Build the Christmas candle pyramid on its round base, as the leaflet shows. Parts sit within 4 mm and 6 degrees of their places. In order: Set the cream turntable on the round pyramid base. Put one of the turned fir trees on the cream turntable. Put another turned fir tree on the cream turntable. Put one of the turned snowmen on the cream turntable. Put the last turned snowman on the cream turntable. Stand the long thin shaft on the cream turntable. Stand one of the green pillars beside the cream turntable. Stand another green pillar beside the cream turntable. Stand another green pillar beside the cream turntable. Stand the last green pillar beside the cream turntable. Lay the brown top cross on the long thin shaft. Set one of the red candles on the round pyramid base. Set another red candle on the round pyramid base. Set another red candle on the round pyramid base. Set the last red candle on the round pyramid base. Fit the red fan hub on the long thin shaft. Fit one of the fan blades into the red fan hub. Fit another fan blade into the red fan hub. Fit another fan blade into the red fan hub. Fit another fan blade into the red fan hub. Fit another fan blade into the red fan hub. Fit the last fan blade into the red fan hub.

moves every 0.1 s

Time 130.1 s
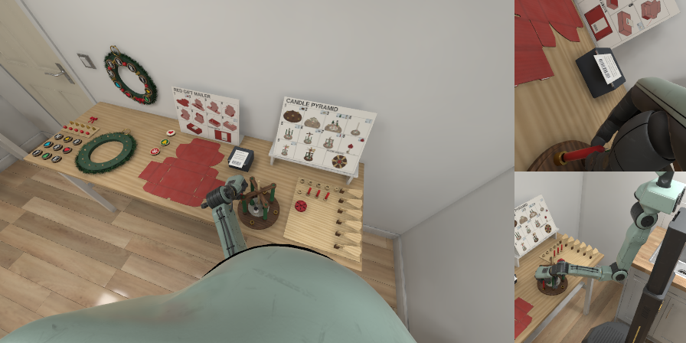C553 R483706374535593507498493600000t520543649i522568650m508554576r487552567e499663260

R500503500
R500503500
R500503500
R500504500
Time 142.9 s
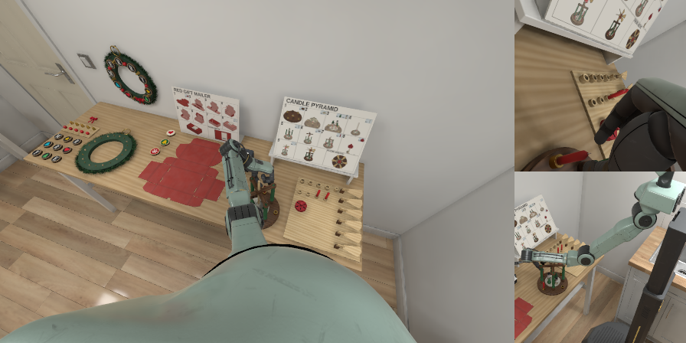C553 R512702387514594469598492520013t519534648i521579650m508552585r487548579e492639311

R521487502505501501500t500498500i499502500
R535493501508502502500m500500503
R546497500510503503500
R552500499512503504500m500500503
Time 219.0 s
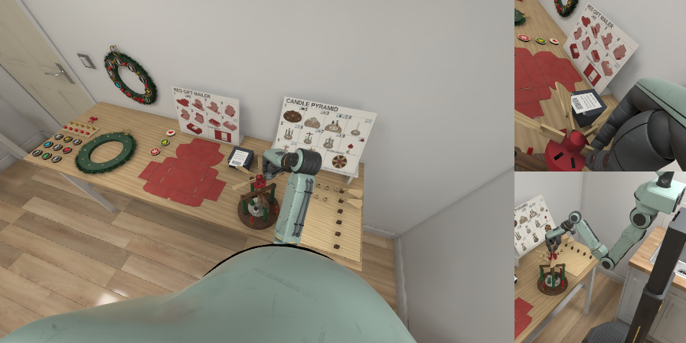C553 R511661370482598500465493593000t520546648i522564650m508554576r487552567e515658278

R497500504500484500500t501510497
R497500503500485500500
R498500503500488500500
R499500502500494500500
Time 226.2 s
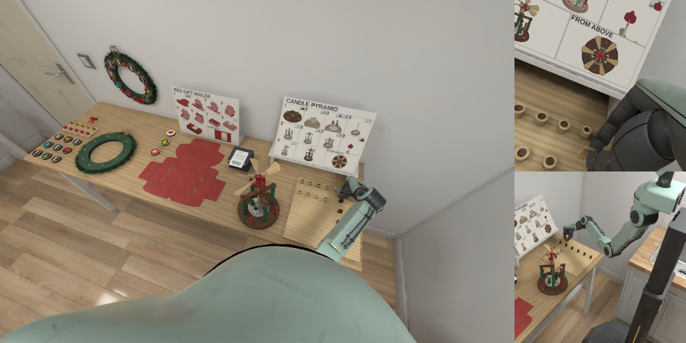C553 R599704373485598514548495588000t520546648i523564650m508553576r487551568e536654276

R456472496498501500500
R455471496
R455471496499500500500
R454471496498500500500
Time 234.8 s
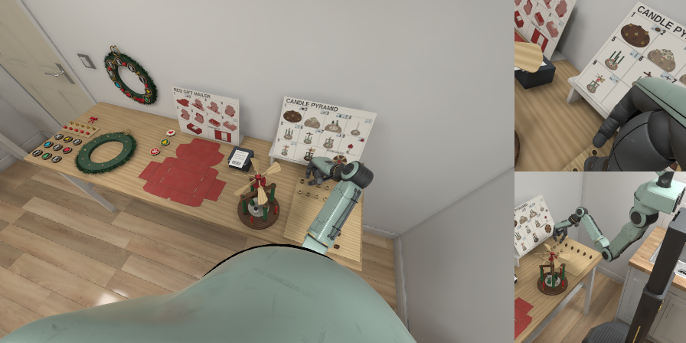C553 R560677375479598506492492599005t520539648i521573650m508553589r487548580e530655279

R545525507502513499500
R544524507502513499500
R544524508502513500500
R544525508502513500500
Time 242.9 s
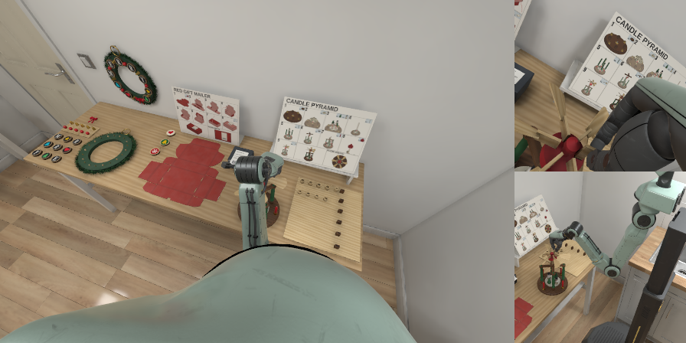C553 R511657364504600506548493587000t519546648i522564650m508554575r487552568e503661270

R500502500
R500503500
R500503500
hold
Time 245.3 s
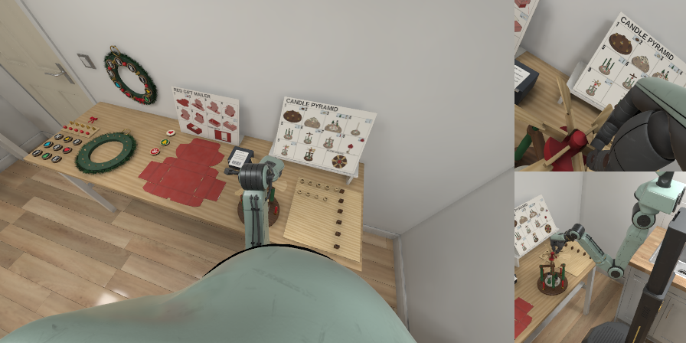C553 R511661363503600509545491589000t520547648i522565650m508554575r487552568e504662264

hold
hold
Rt502507498i501494498
Rt500502499i500498499
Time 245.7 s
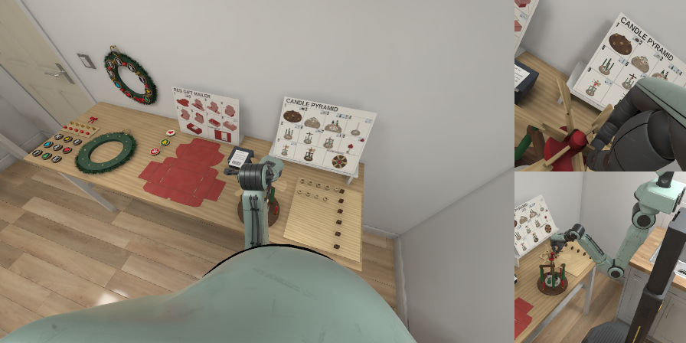C553 R511661363503600509545491589000t520546648i522565650m508554575r487552568e504662264

Rt500499500i500501500
hold
Rt501499500i500501500
Ri500501500
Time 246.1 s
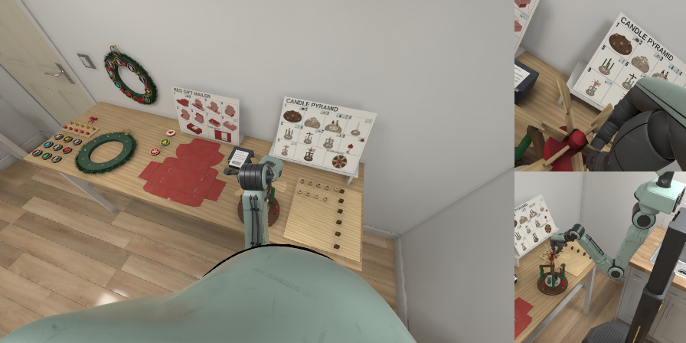C553 R511661363503600509545491589000t520544648i522566650m508554575r487552568e504662264

Rt500497500i499503500
Rt500495500i499506500m500498503r500498503
Rm500499505r500499506
Rt500498500m500499510r500499506
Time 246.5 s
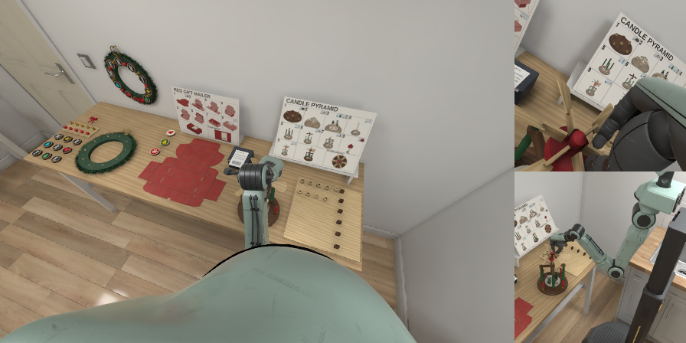C553 R511661363503600509545491589003t520540648i521572650m508552579r487551572e504662264

Rr500499507
Ri500501500m500500504r500498505
Rm500500503r500498505
Rm500500503
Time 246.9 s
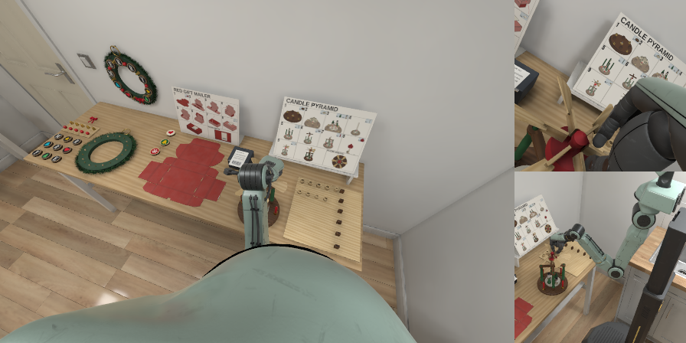C553 R511661363503600509545491589003t520540648i521573650m508552586r487548579e504662264

hold
R500499500t500499500i500501500m500500503
R500493500
R500486500
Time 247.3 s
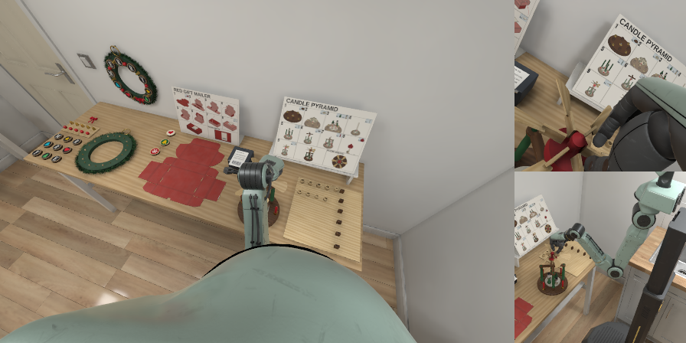C553 R511659363503600509545491589005t520539648i521574650m508552590r487548579e504662265

R500481500
R501479500500499500500t500497500i500502500
R510484502501496504500t500494500i499506500
R520490504501493507500t500491501i499509500
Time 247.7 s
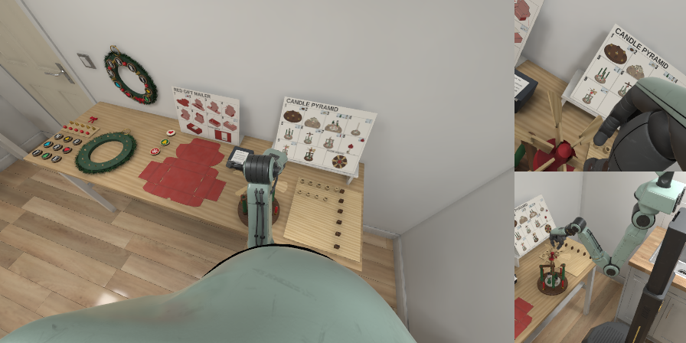C553 R514651364499600510541491591010t519535648i521577650m508552590r487548579e505661271

R527493504501491509500t500489501i498511500
R530493505501490511500t500488500i499511500
R531492506501489512500t500488500i499511500
R531492506501489512500t500488500i500511500
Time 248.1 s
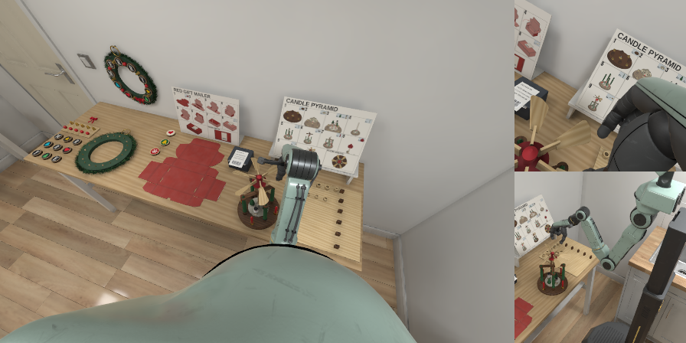C553 R525648366481598510527496596031t519521649i519591650m508552590r487548579e513659276

R532492507501489512500t500489500i500511500
R534492507500488512500t500492500
R532492507500488512500
R527494506499490511500
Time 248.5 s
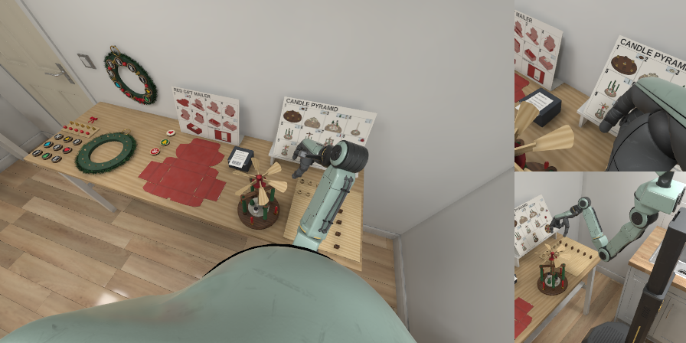C553 R539644369462592504510499599045t519512649i520600650m508552590r487548579e527654283

R519496504499494507500
R508498501500498503500
R500499500
hold
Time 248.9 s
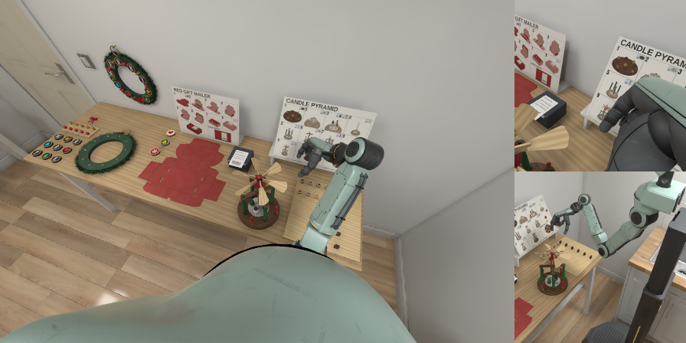C553 R542643370458591503506500600045t519512649i520600650m508552590r487548579e533651286

hold
hold
hold
hold
hold
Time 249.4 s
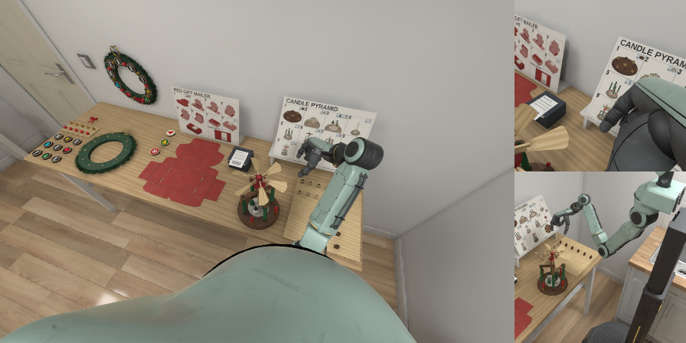C553 R542644370458591503507500600045t519512649i520600650m508552590r487548579e533651286

hold
hold
hold
hold
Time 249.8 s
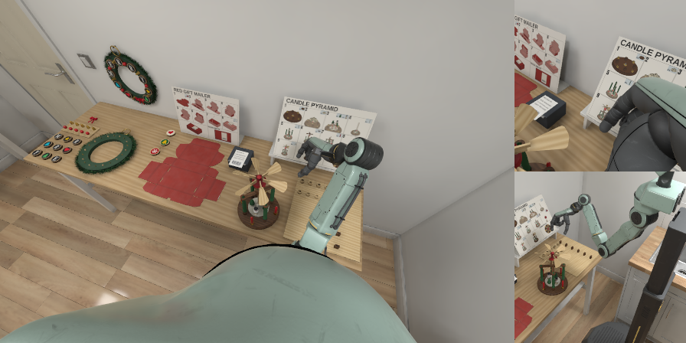C553 R542644370458591503507500600045t519512649i520600650m508552590r487548579e533652286

hold
hold
hold
hold
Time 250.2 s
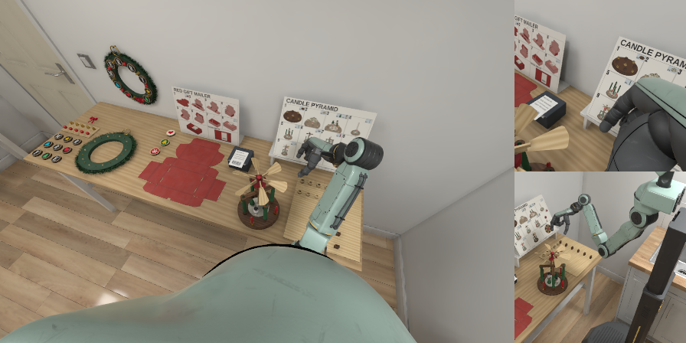C553 R542644370458591503507500600045t519512649i520600650m508552590r487548579e533652286

done
